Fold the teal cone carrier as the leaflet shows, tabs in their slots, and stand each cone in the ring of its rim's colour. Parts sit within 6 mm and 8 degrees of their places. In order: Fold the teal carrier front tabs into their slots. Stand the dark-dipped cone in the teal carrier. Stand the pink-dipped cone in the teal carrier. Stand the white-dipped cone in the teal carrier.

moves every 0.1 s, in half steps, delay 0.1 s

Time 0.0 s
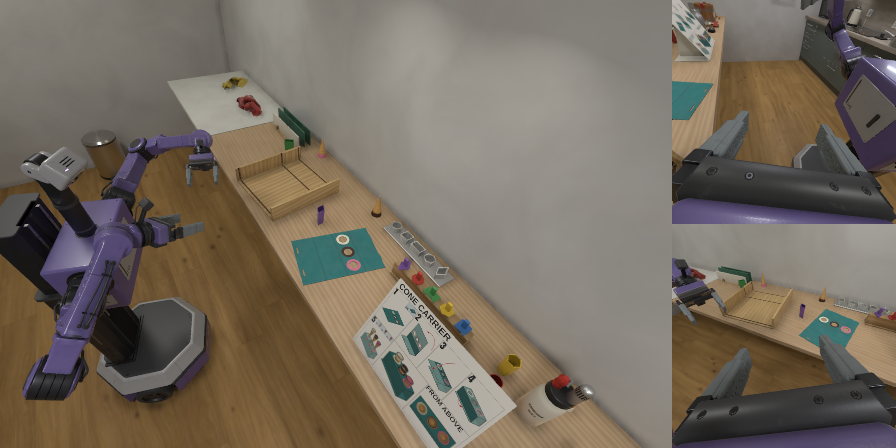C546 R403682417550542576587481454094e353708310 L381713499519539410402506482094e292719562

hold
R500496500 L500496500
R500486500e500486500 L500486500e500486500
R500470500e500470500 L500470500e500470500
R500454500e500454500 L500454500e500454500
R498442500e500444502 L498442500e502446500
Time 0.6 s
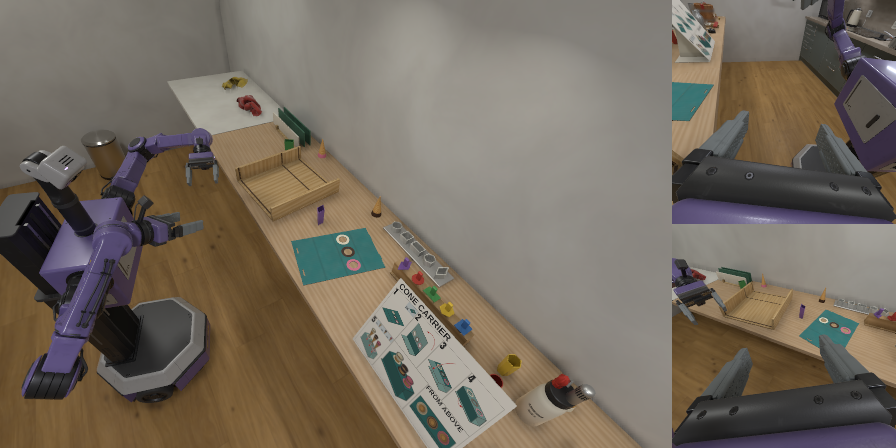C546 R403680417550542576587481454094e353706310 L381711499519539410402506482094e292717562

R500436500e500442502 L498436500e502444500
R500442500e500444502 L500442500e502446500
R500448500e500450500 L500448500e500448500
R500452500e500452500 L500452500e500450500
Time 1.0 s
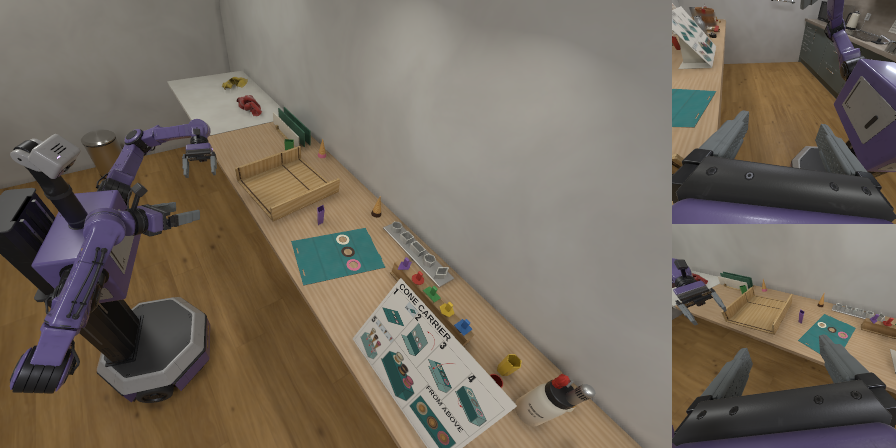C546 R403669417550542576587481454094e353696311 L381700499519540410402506482094e292707562

R500452500e500454500 L500452500e500452500
R500454500e500454500 L500454500e500454500
R500454500e500454500 L500454500e500454500
R500454500e500454498 L500454500e500454500
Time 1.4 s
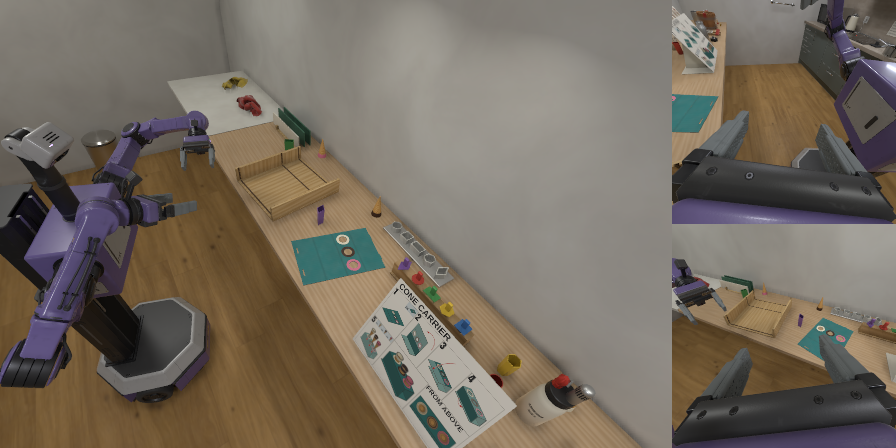C546 R403661417550542576587481454094e353687311 L381691499519539410402506482094e292698562

R500452498e500452498 L500452500e500452500
R500456498e500454498 L500456500e498452500
R500466500e500462496 L500466500e498458500
Re500478496
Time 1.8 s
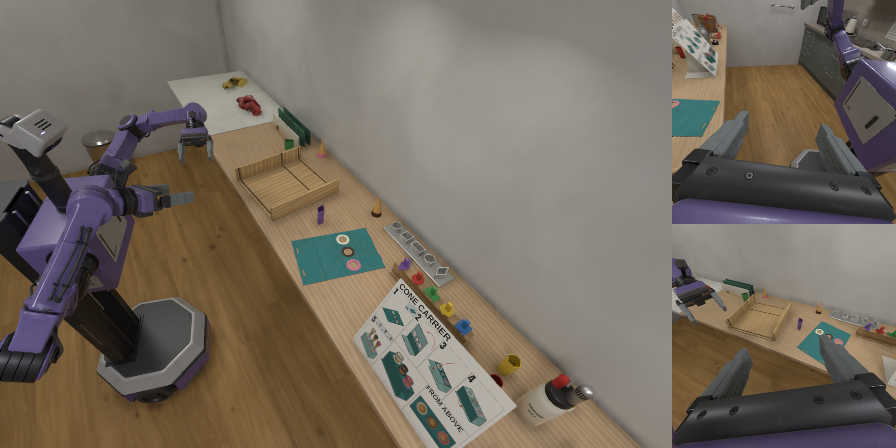C546 R403653416550542576587481454094e353678311 L381684499519539410402506482094e292689562

hold
hold
hold
hold
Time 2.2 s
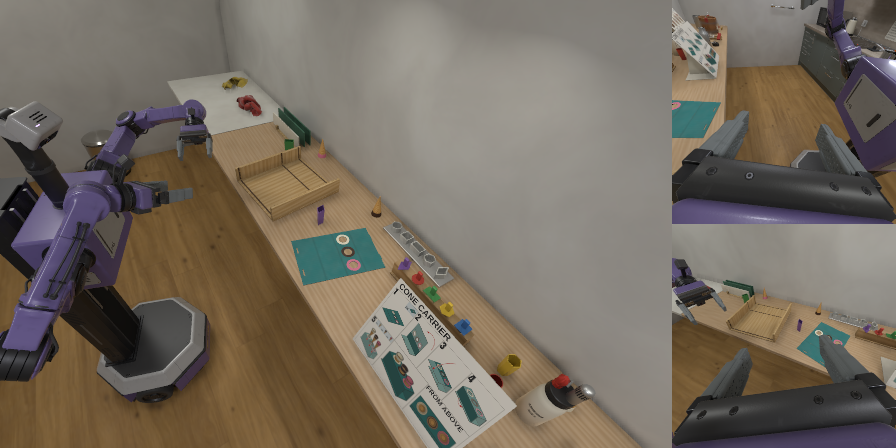C546 R403650417550542576587481454094e353676310 L381681499519539410402506482094e292686562

hold
B504500496
B514500485
B528499468
R510504499 L512502499 B542498452
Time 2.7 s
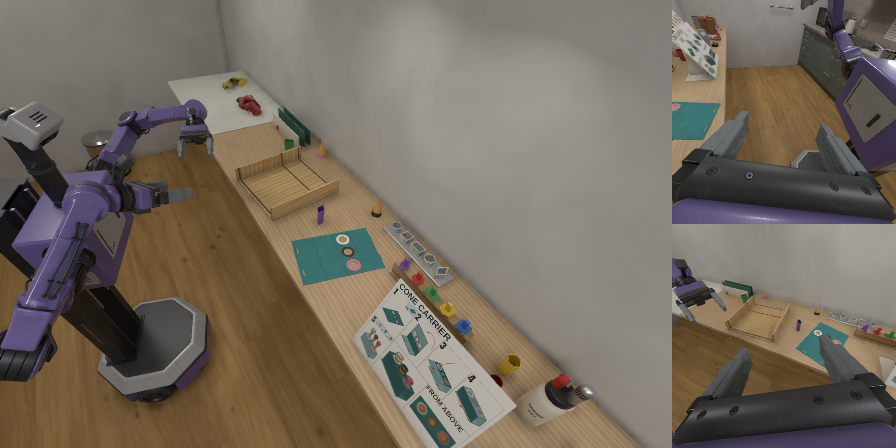C546 R404650415551542575586480452094e354676310 L383680498518539410402507483094e296686563

L514504496 B552497442
R509504494 B558497437
B560497435
B557497438
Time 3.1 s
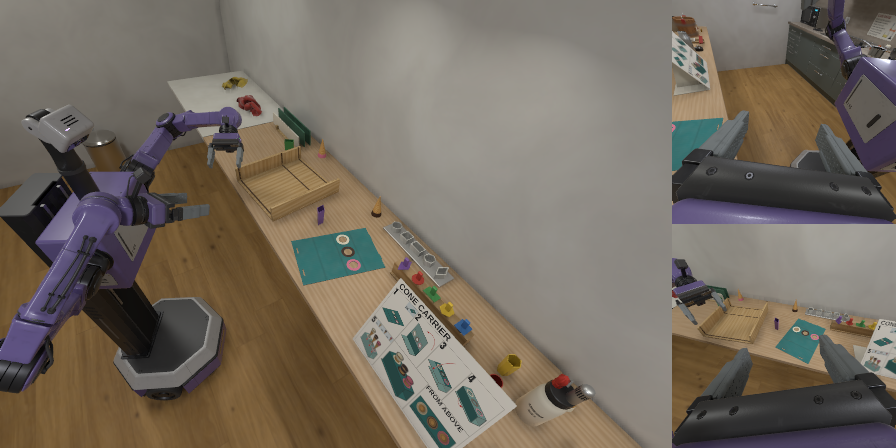C546 R420650403561542567578481441094e354676305 L411681488505539408400506497094e339686563

R497498499 B549497445
L497498499 B537498458
B524499475
B511499492
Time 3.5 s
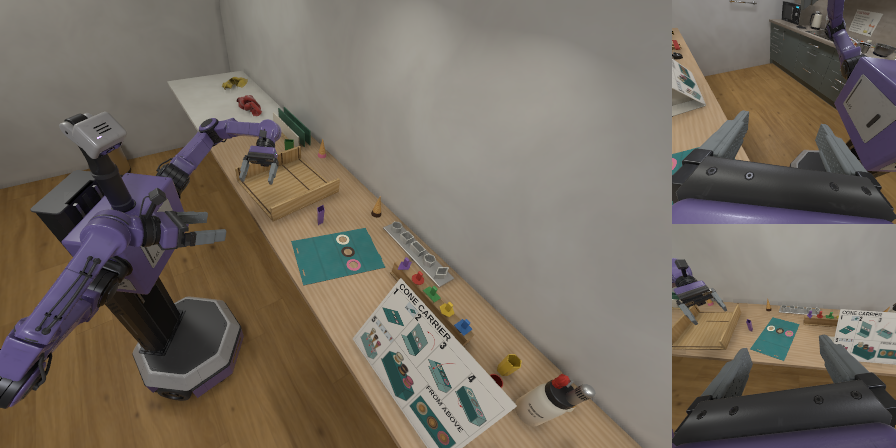C546 R438651382572542555566481427094e354676300 L446681467487540409402506517094e382686557

R490494507 L490496507 B511500501
B523500505
B539500507
B550500510
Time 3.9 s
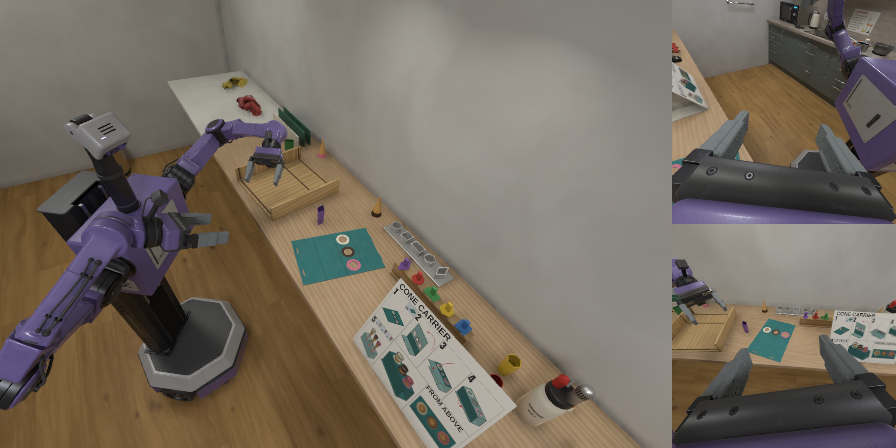C546 R441649381574541554565480426094e360676299 L449680467487539409402507517094e390686556

B556500512
B554500511
B545500509
B532500507
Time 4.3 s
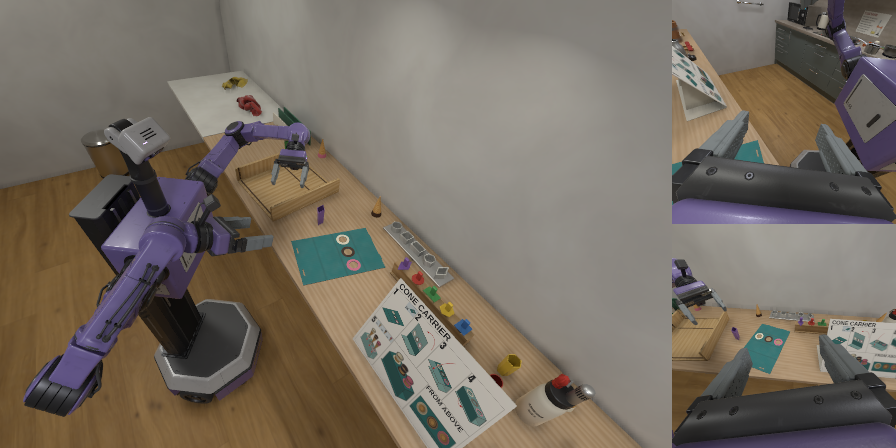C546 R468650381572542556567481428094e385676297 L474681467489539409401506515094e410686555

L491496500 B517500504
R491498500
hold
hold
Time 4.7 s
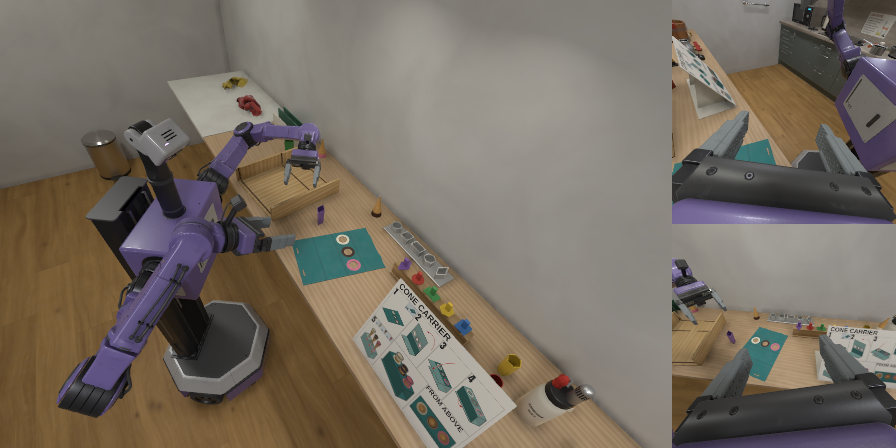C546 R478650383571542557568481429094e397676297 L482681468490539409401506513094e416686555

hold
hold
hold
hold
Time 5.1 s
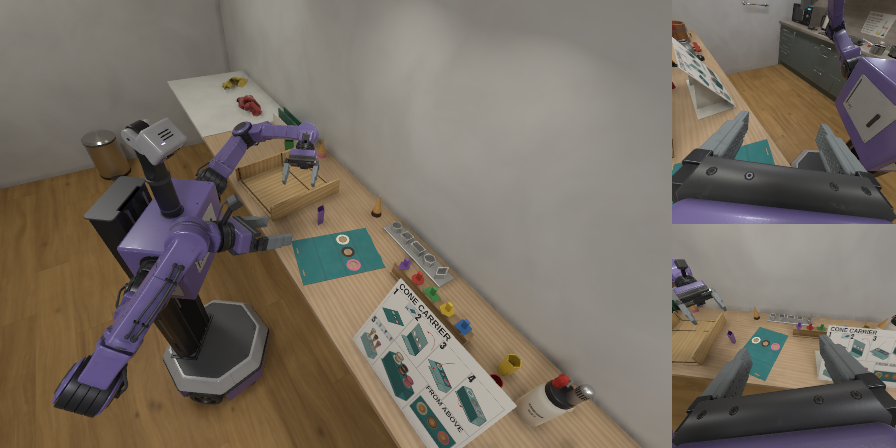C546 R477650382571542557568481429094e396676297 L481681468490539409401506513094e416686555

hold
hold
hold
R508506508498502496460 L495510504503496503460
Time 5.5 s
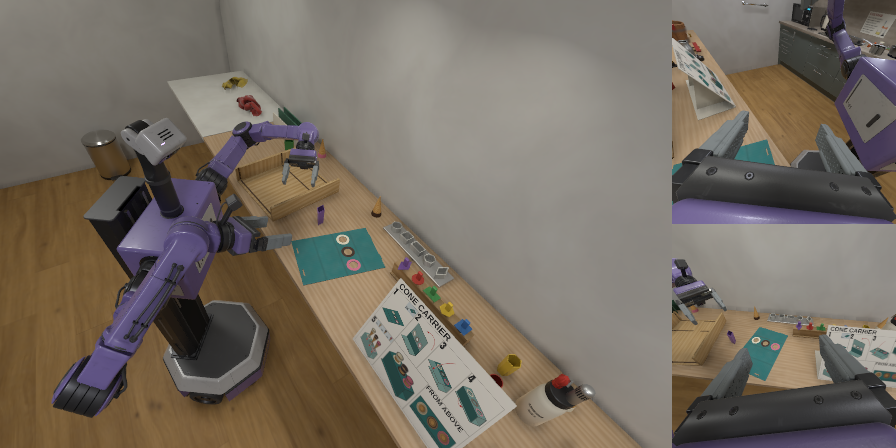C546 R476650382571542557568481429094e396676297 L481681468490539409401506513094e417686555

R512512517493504490460 L486522508507492506460
R524524535489508479460e518494505 L473542518514484512469
R534532548485510471500e525488509 L465558526519478518500
R541540561482512464500 L465568530523472523500
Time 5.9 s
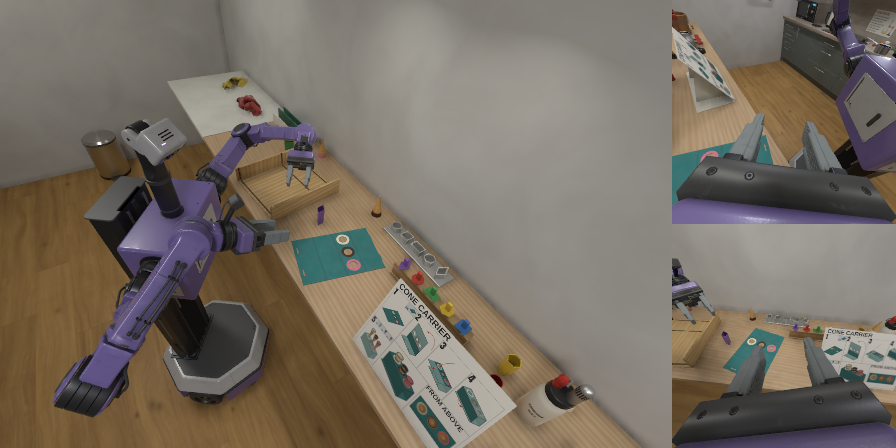C546 R479652385575540553565475428054e397675297 L479684469493543410400503509049e414689557

R543542564480512463500 L472570532523470523500
R544542566479512461500 L480566530523468523500
R544542566479514461500 L489562531523466523500
R545542568480514459500 L501556532522464521500
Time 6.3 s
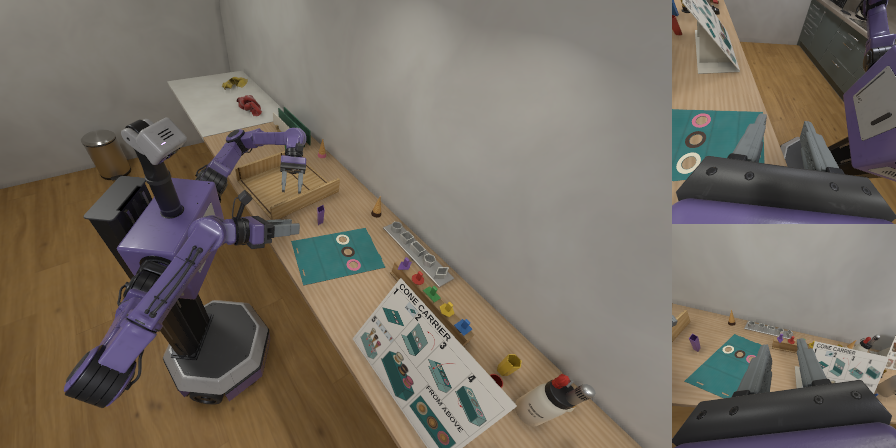C546 R487659396586528543551453428037e403670301 L474696474502554416401489490049e405699559

R545542568480514459500 L512552534522464521500
R545540568480512459500 L520546535522464521500
R542542567479512461500 L527540536522462521500
R542540567479514461500 L532538539521462519500
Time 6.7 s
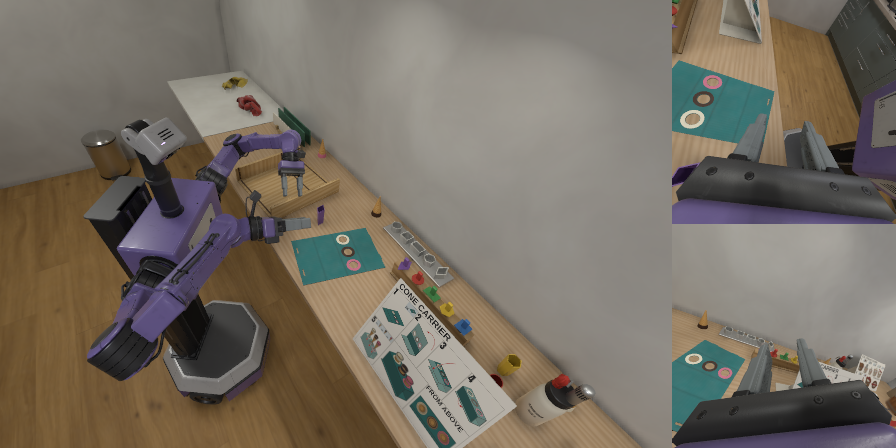C546 R495667408594510533531434432037e414659311 L475706480512566426408479466049e402704560

R540540568480514459500 L535536541519462520500
R540538568480512459500 L541534543519462520500
R538540568480512459500 L545532544519462520500
R538540564479510461500 L551530543521462517500
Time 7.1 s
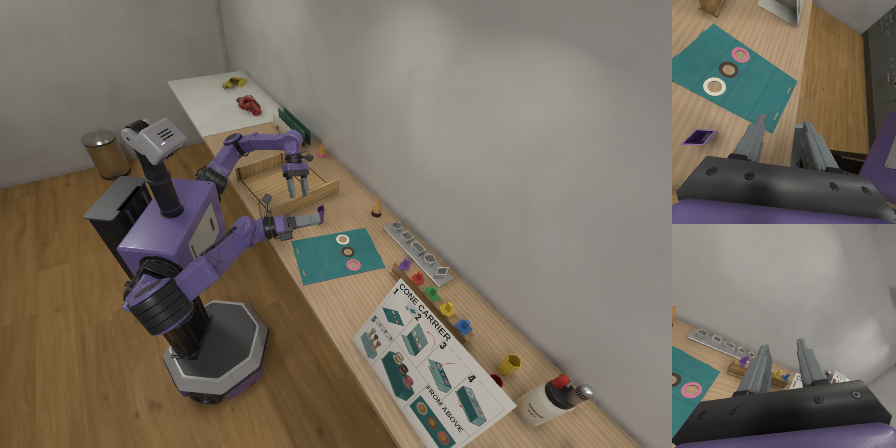C546 R502675420596491525508420440037e427651330 L481713488519576438422473443049e403703560

R537540556479508461500 L553528542521462517500
R536538539478498464500 L554528544521462517500
R533536521475490467500 L555528542521462517500
R533536501472482471500 L560528537521462517500
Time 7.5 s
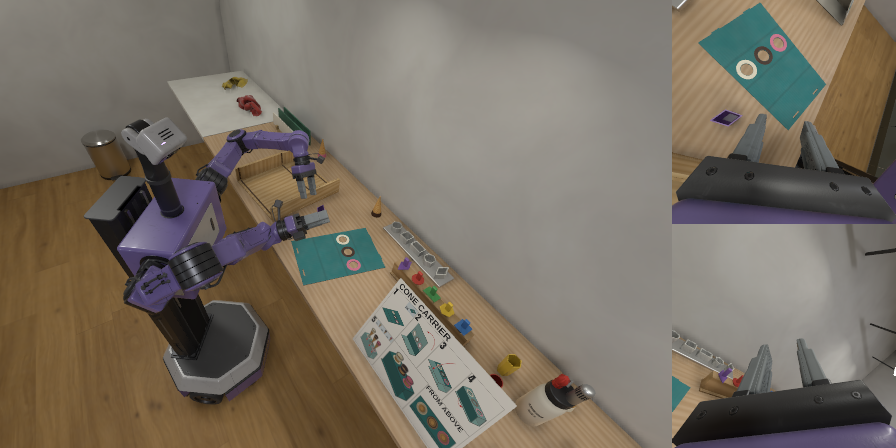C546 R509682430593471523485414451037e437649352 L490718496522586453441474423049e408697559

R531538491471478473500 L563528530521460517500
R533538486471476473500 L566530526520460515500
R531540487471474473500 L569532525522460515500
R531540487471474473500 L570534522522462515500
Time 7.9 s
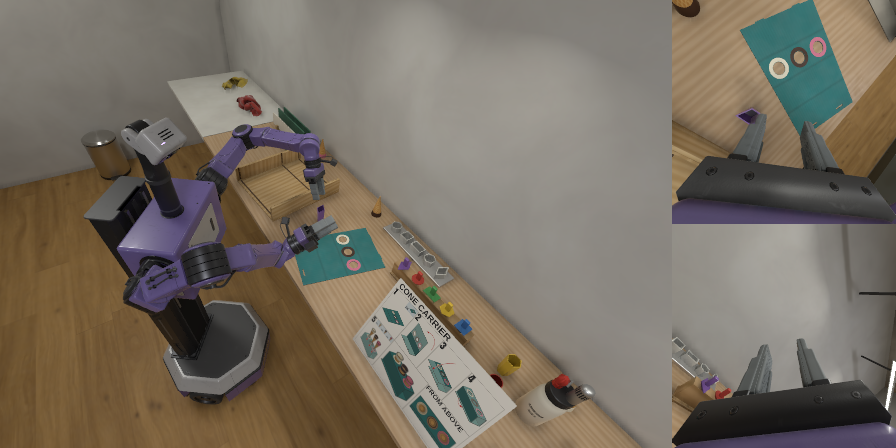C546 R515688430583460540475410464037e440653354 L502723502522593470465479409049e416689556

R529540487471474473500 L570536516520462515500
R529540487471476473500 L568550501518460516500
R529542487469476474500 L565564485516460517500
R529542487468476472500 L563582464512460519500
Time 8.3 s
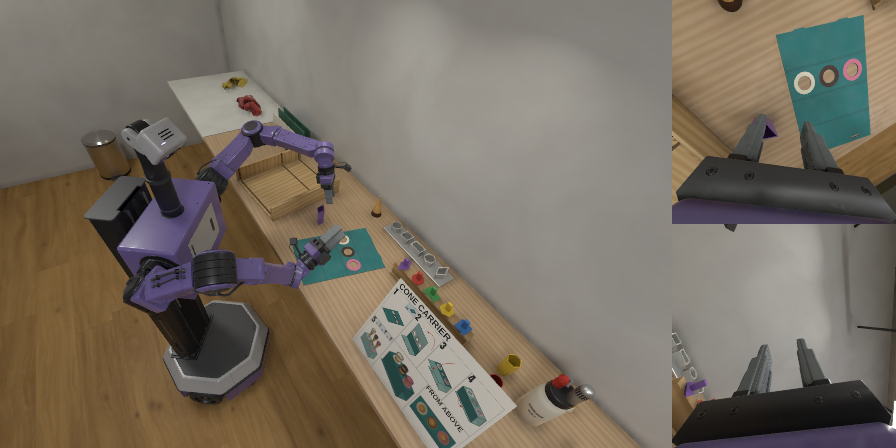C546 R521695428568457560464410475037e445658354 L514730505517598486490488401049e429680548

R529542485471474473500 L559594450511460519500
R529542485472476475500 L557598445509462520500
R525538487474478476500 L551592446508464518500
R518530490479484483500 L536570458506474513500
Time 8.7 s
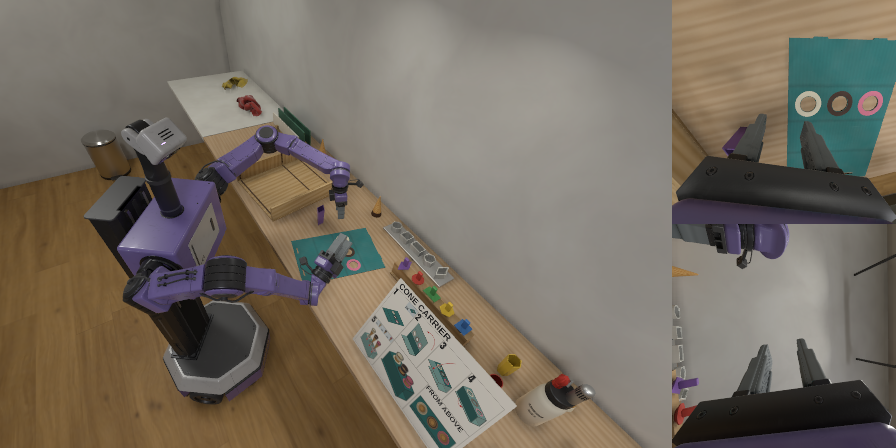C546 R526703425550459576452413485037e449664355 L525746498506600497516496401049e446680535

R510518493486490488500 L522544471503482507500
R504508498493494494500 L509520485
hold
hold
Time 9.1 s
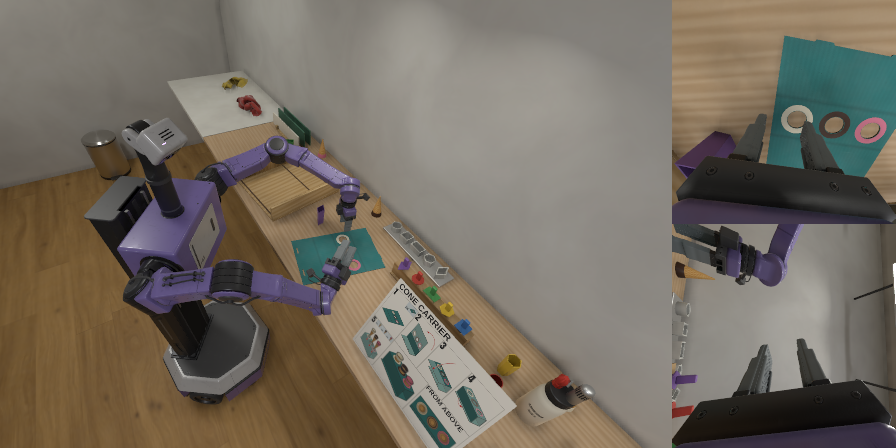C546 R529707424540463584446417489037e452668356 L530756492500600500529500404049e455683525

hold
R504504498497498497500 L496508500
R509510496492494492500 L489516500500498500500
R516522491485488485500 L480534500
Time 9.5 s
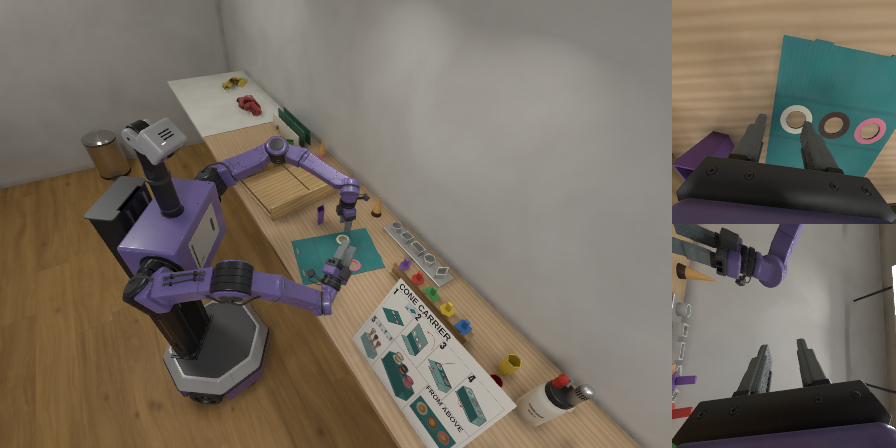C546 R529708424539464585445417490037e452669356 L530756492500600500529500404049e455684525

R523534488481482480500 L478548499
R526542484474478476500 L484556498
R528546484472476475500 L491554499
R526546489474480476500 L497546499
